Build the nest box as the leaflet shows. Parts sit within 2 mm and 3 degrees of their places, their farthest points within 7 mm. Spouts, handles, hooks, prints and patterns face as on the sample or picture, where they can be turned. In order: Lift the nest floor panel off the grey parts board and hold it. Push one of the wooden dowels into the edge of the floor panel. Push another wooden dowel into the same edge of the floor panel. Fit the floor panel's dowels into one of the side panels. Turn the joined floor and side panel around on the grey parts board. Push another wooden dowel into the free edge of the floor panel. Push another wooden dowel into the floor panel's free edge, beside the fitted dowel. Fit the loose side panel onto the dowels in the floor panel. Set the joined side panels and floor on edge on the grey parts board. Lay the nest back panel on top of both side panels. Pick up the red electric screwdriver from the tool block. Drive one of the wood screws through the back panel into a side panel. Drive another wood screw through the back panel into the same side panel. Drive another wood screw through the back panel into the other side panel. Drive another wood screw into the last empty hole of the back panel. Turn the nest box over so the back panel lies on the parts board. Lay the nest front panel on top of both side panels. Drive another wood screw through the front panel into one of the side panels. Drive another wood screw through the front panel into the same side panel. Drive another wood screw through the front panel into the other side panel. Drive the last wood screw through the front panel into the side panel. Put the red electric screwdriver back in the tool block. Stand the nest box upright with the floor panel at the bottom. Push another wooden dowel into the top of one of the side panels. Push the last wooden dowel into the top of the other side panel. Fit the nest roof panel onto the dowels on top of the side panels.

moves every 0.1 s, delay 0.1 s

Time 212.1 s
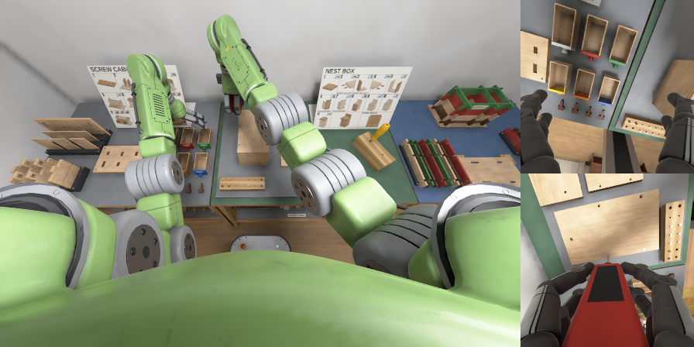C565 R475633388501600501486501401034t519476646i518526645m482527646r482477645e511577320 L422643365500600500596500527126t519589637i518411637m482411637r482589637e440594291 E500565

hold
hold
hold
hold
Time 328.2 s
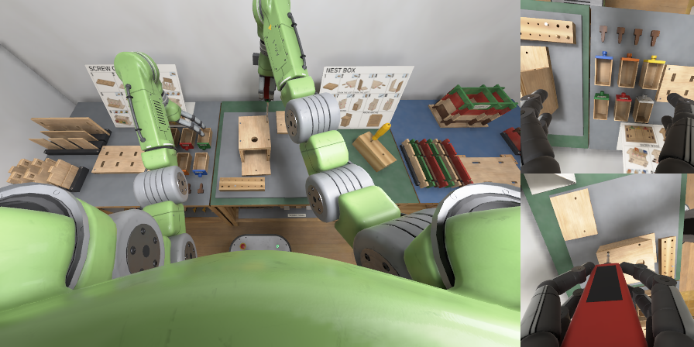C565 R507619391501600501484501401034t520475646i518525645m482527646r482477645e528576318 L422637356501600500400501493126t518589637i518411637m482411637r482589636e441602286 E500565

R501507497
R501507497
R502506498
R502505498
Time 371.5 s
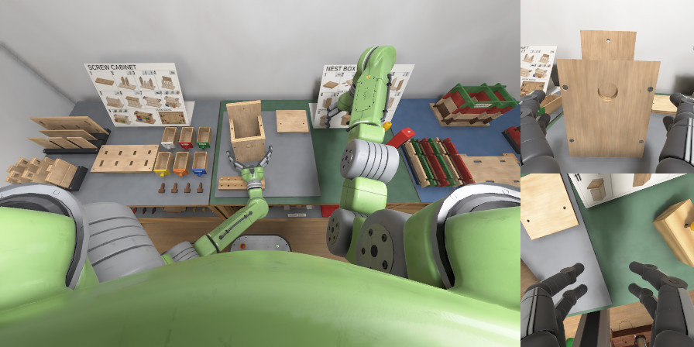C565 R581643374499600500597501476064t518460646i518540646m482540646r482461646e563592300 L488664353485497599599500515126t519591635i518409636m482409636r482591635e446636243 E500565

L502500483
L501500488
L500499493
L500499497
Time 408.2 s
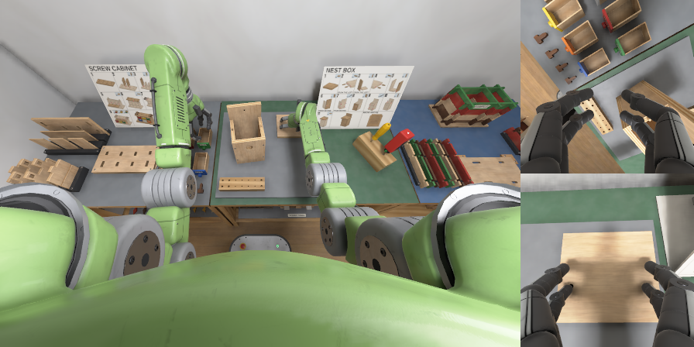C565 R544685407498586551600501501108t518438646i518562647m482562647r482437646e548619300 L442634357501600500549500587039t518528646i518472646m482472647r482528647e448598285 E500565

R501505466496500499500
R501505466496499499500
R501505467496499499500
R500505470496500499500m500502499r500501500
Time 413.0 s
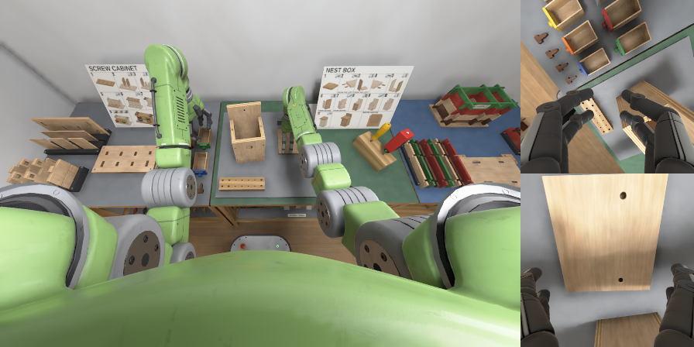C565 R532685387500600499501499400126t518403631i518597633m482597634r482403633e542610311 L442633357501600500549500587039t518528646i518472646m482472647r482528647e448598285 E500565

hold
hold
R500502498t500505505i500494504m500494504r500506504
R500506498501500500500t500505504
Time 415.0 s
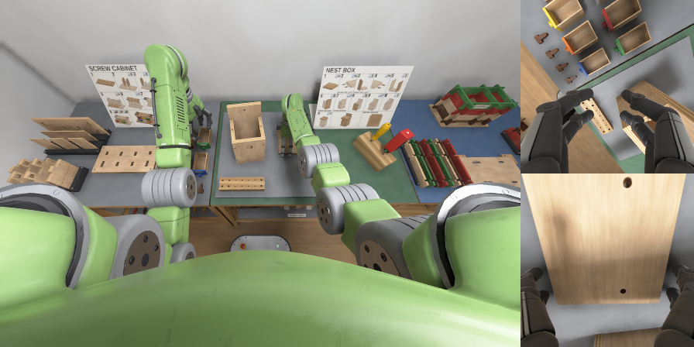C565 R532693386500600501501501400126t518407634i518593634m482593634r482407634e542612311 L442633357501600500549500587039t518528646i518472646m482472647r482528647e448598285 E500565

Rt500506504m500496502
Rt500506504i500495503m500495503r500505504
Rt500505503i500494504m500496503r500504503
Rt500504503i500494504r500504503
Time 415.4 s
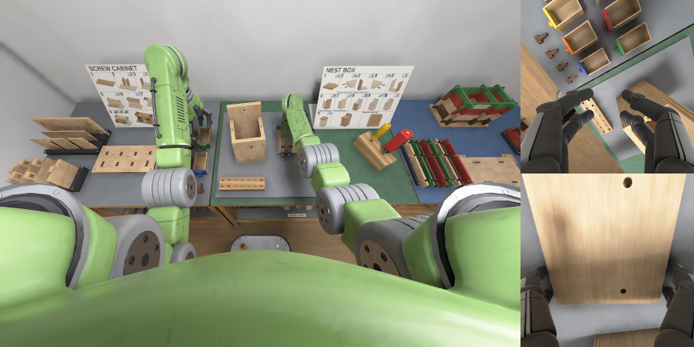C565 R532693386500600500501500400126t518413638i518588638m482588637r482411637e542611311 L442633357501600500549500587039t518528646i518472646m482472647r482528647e448598285 E500565

Rt500499499m500496503r500505504
Ri500500499m500495503r500505503
Rt500501500i500497501m500499500r500502500
Rt500512506i500481508m500483507r500518507
Rt500524509i500462511m500465510r500536510
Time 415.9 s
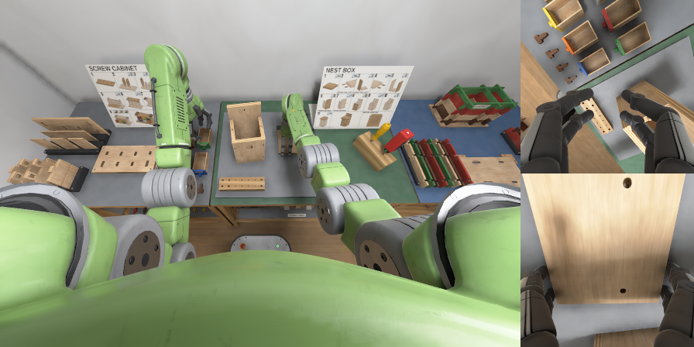C565 R532693387500600501501501400126t518415639i518585640m482585640r482415640e542611311 L442633357501600500549500587039t518528646i518472646m482472647r482528647e448598285 E500565

Rt500532509i500449510m500451510r500550510
Rt500531509r500549510
hold
Rm500452509
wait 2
R501499498
R501495498
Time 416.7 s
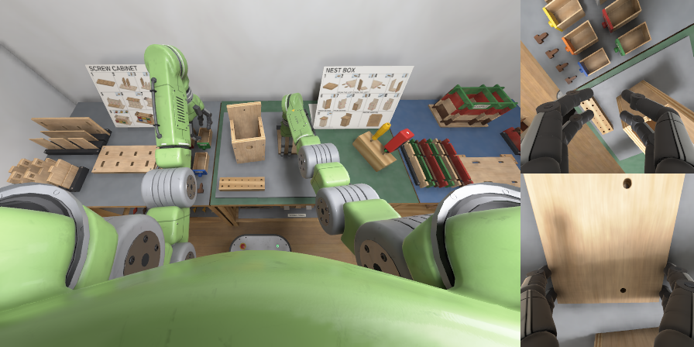C565 R532692387500600501501501400126t518417641i518583641m482583641r482417641e542612311 L442633357501600500549500587039t518528646i518472646m482472647r482528647e448598285 E500565

R502487498
R502478497501500500500
R503472493505501500500
R503468487508503499500
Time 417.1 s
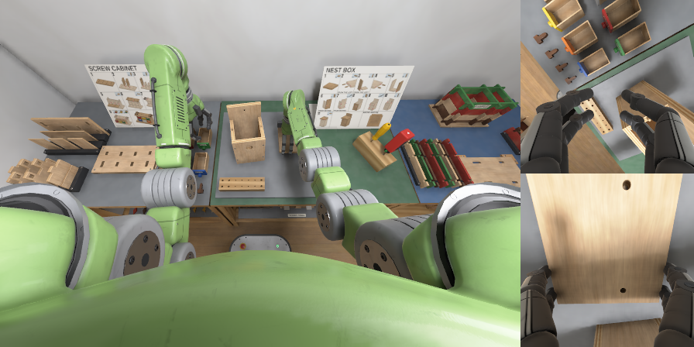C565 R533686386500600502501502400126t518417641i518582641m482582641r482417641e542612308 L442634357501600500549500587039t518528646i518472646m482472647r482528647e448598284 E500565

R502470480513505498500 L501498497
R501474476517506497500 L504498498
R501479472519506497500 L512498500500499500500
R501481471520507497500t500529508m500451509 L522497502
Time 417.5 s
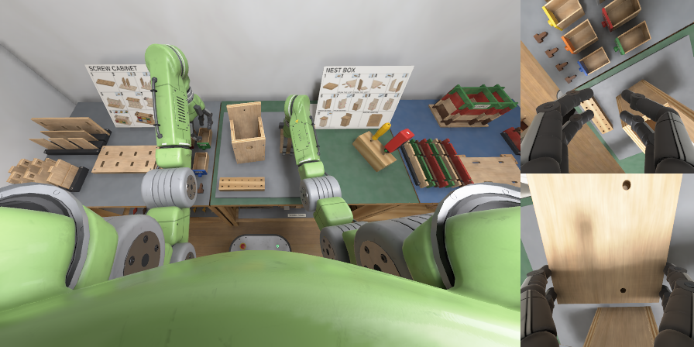C565 R534674378503597524493524403126t518417641i518582641m482582641r482417641e543623290 L444633357501600500549500587039t518528646i518472646m482472647r482528647e448598285 E500565

R501483470521508497500 L535495504500499501500
R501483471521507497500 L546494505500498501500
R500484473521507496500 L551493505
R499486475521507496500 L552492503501498500500
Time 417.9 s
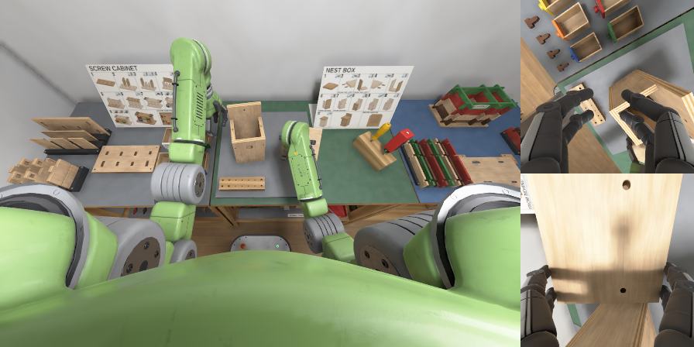C565 R534666367511584553485554417126t518417641i518582641m482582641r482417641e546632264 L460631360499600499547501588039t518528646i518472646m482472647r482528647e453596287 E500565

R499489478521506495500 L552491499
R498492481521505493500 L552490495500498499500
R496495484521505493500 L551489492500498499500
R496498487521505493500 L550488490501498499500
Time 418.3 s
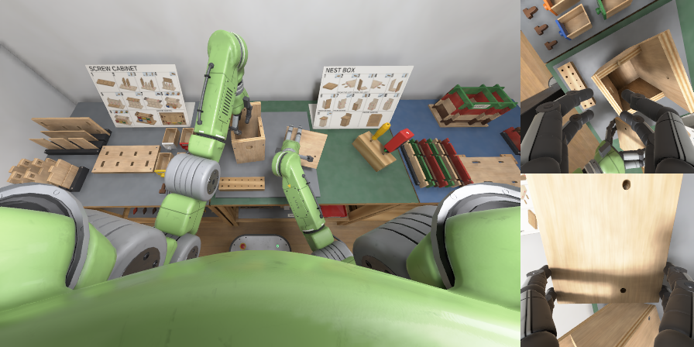C565 R534662358523562575484578440126t518417641i518582641m482582641r482417641e551636244 L483627359499600500544501590039t518528646i518472646m482472647r482528647e462593290 E500565

R496499488521504492500 L551488490
R496498488521504492500 L551489489500498499500
R496498488521504492500 L550491488
R496498489521505492500 L550494487500499500500e523489501
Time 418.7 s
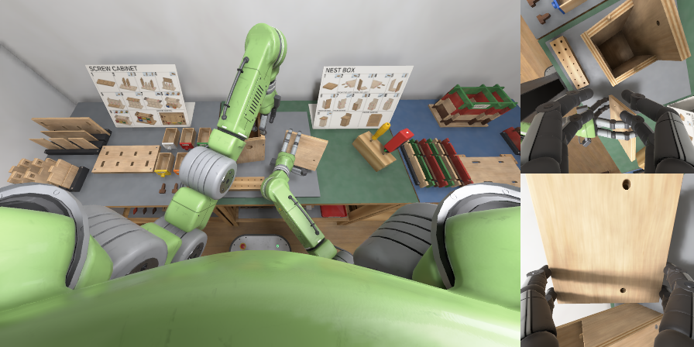C565 R532660354533533588490595469126t518417641i518582641m482582641r482417641e557639237 L505623355499600500542500591039t518528646i518472646m482472647r482528647e472588291 E500565

R496498490519504493500e501504505 L549499485
R496497491517503494500t500528508m500450509r500549509 L549503484500499499500e523496498
R497497493512503495500e497502506 L548506483e524500498
R498498496507502497500 L547508482
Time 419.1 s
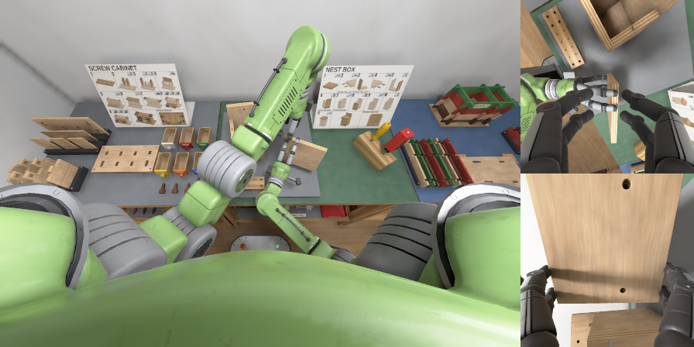C565 R531658350540505591498600496126t518417641i518582641m482582641r482417641e559640238 L527622349499600500541501591039t518528646i518472646m482472647r482528647e482584291 E500565

L542509483
R500500498 L535512485
R499498499500500499500e500501500 L523512491e512505498
R499499499e499501500 L513512494e506504498
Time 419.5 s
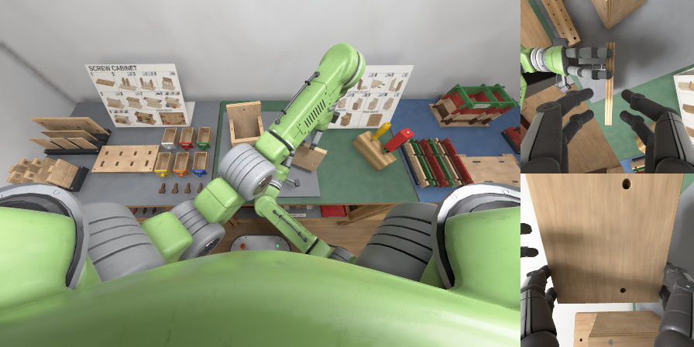C565 R531658349541500591500600500126t518417641i518582641m482582641r482417641e558641239 L545627343499600500541501591039t518528646i518472646m482472647r482528647e493586291 E500565

Re499500500 L504509497
L499506498
L498502499
hold
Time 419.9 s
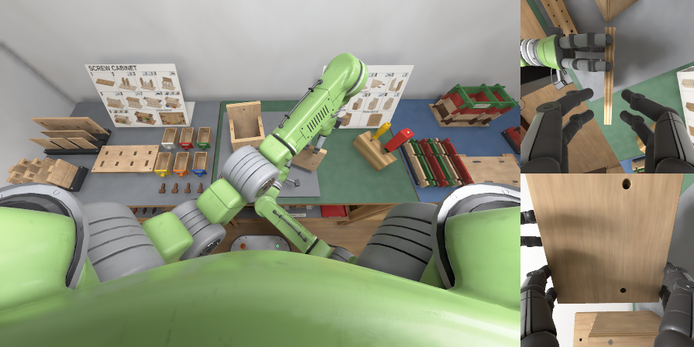C565 R531658349541500591500600500126t518417641i518582641m482582641r482417641e558641239 L547631342499600500540501591039t518528646i518472646m482472647r482528647e494588290 E500565

hold
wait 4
Rt500527507m500449509r500550509
R498498499 L498499499
hold
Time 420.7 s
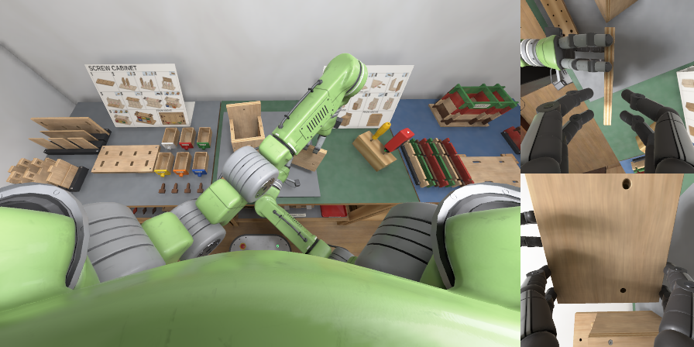C565 R531658349541500591500600500126t518417641i518582641m482582641r482417641e558641239 L547631343499600500541500591039t518528646i518472646m482472647r482528647e494588290 E500565

R498499499 L498500498
R498499499
L498499499
Lt501498500i500502500m500503500r500497500
L499501499t501496500i500505500m500505500r500495500
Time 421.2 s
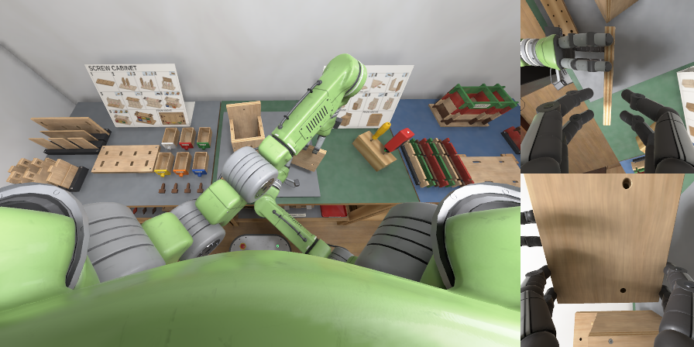C565 R530658349541500591500600500126t518417641i518582641m482582641r482417641e558641240 L547631342499600500541500591039t518528646i518472646m482472647r482528647e494588290 E500565

L499504498t500496500m500505500r500495500
L499509498t500496500i500504500m500504500r500496500
L499513499500500499500t500490497i500514496m500515495r500485495
L499514499t500499500i500501500m500501500r500499500
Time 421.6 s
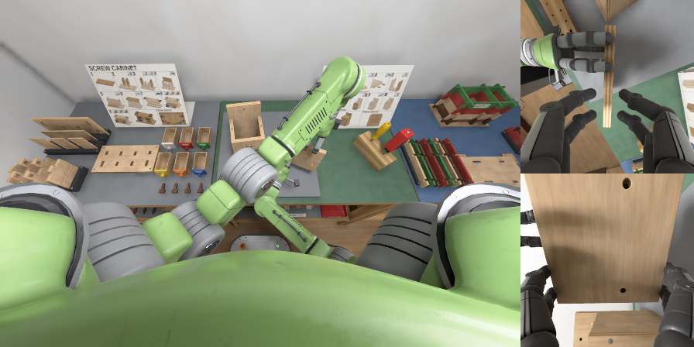C565 R530658349541500591500600500126t518417641i518582641m482582641r482417641e558641240 L547634342499600500541500591031t518523646i518477646m482477647r482523647e494590290 E500565

L499513499
L499512498m500494502
L499509499
L499506499
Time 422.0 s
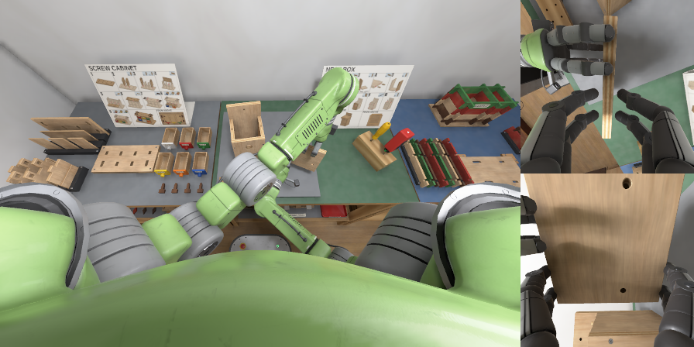C565 R530658349541500591500600500126t518417641i518582641m482582641r482417641e558641239 L547640342500600500540500591027t518522646i518479646m482479646r482521646e493594290 E500565

L499503499
hold
hold
hold
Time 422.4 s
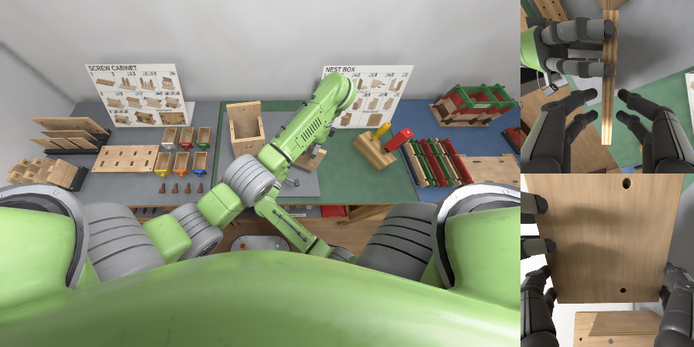C565 R530658349541500591500600500126t518417641i518582641m482582641r482417641e558641239 L547642342500600500540500591028t518522646i518478646m482478646r482522647e493596290 E500565

Lt500496500i500504500m500505500r500495500
hold
Lt500496500i500504500r500495500
Lt500496500i500504500m500505500r500495500
Lt500496500i500504500m500505500r500495500
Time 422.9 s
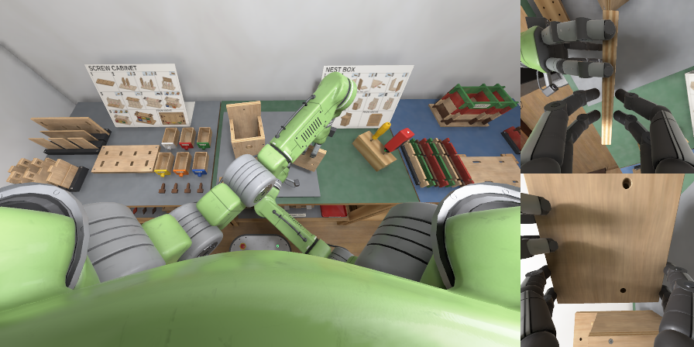C565 R530658349541500591500600500126t518417641i518582641m482582641r482417641e558641239 L547642343500600500540500591020t518518646i518482646m482483646r482517647e493596289 E500565

Lt500496500i500504500m500505500r500495500
Lt500496500i500504500m500505500r500495500
Lt500498501i500504501m500500499r500500499
Lt500499500i500501500m500502499r500498499
Lt500485493i500521490m500523489r500477489
Rt500526508m500448509r500551509 Lt500471482i500540473m500542473r500458473
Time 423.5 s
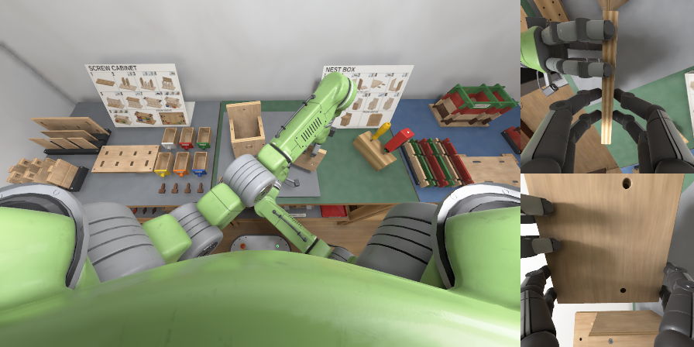C565 R530658349541500591500600500126t518417641i518582641m482582641r482417641e558641240 L547642343500600500540500591011t518513647i518487647m482487646r482513646e493596290 E500565

Lt500462473i500549458m500551457r500449457
hold
Lt500464475r500451458
Lt500465475i500548460m500550458
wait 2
Rt500513505i500476508m500475508r500526508
Rt500501500i500500501m500500501r500500501
Rt500499499i500501499m500501499r500499499
Rt500499499i500501499m500501499r500499499
Rt500498499i500501499m500501499r500499499
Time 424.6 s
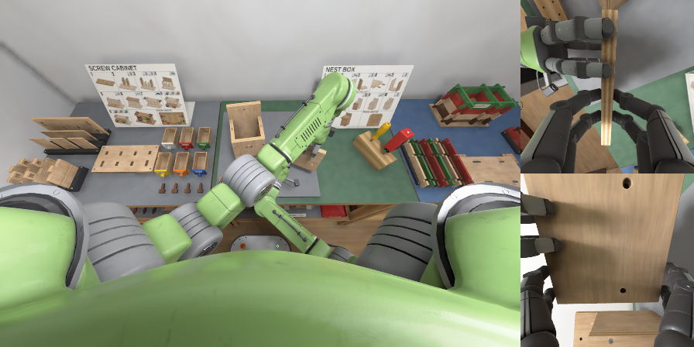C565 R530658349541500591500600500126t518415639i518585640m482585640r482415639e558641240 L547642342500600499541500591007t518511645i518488646m482488646r482511646e493596290 E500565

Rt500498498i500502498m500502498r500498498
Rt500490493i500510494m500510494r500490494
Rt500492495m500510494r500490494
Rt500495497i500506496m500506496r500494496
Ri500501499m500501499r500500499
